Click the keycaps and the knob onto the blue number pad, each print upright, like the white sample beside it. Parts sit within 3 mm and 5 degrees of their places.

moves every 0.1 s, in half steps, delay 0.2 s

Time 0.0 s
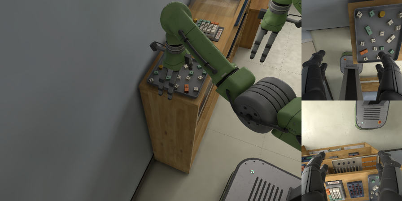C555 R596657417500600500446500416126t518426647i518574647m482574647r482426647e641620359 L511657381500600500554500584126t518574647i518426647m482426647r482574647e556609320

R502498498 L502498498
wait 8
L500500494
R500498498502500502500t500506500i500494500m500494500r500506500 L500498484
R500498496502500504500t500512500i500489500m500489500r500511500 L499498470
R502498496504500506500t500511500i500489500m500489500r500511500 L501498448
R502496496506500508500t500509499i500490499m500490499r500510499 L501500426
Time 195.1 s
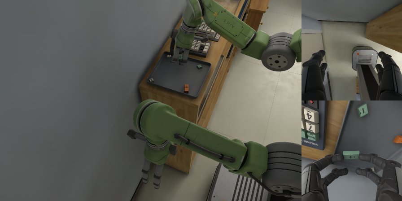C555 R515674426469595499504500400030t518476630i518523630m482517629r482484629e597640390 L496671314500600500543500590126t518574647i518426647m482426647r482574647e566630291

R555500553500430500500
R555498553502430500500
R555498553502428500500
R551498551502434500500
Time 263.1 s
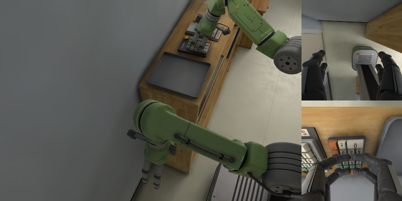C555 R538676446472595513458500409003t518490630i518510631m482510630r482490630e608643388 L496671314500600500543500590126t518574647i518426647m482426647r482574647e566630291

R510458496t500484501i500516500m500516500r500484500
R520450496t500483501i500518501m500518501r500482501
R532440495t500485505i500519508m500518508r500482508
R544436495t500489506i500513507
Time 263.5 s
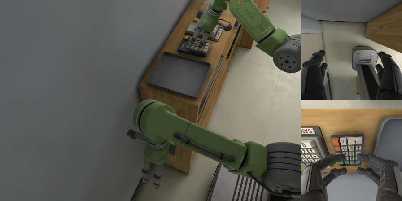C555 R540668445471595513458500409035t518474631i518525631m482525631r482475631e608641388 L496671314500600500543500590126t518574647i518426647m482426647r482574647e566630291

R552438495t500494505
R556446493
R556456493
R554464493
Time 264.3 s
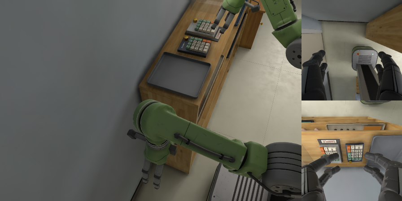C555 R561650443471595513458500409058t518463638i518537638m482537638r482463638e615634383 L496671314500600500543500590126t518574647i518426647m482426647r482574647e566630291

R532500495
R520500498
hold
R504500500
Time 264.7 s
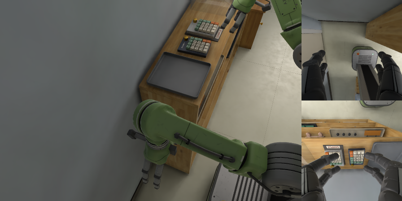C555 R568650442472595513458500409059t518463638i518537638m482537638r482463638e618633379 L496671314500600500543500590126t518574647i518426647m482426647r482574647e566630291

hold
hold
hold
R502498498
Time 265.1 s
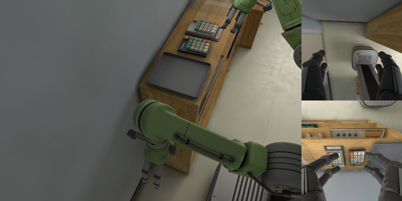C555 R568650443472595513458500409059t518463638i518537638m482537638r482463638e618633379 L496671314500600500543500590126t518574647i518426647m482426647r482574647e566630291

hold
hold
hold
hold
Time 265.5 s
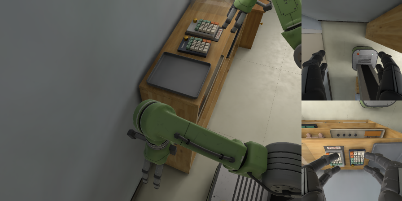C555 R568650442472595513458500409059t518463638i518537638m482537638r482463638e618633379 L496671314500600500543500590126t518574647i518426647m482426647r482574647e566630291

done
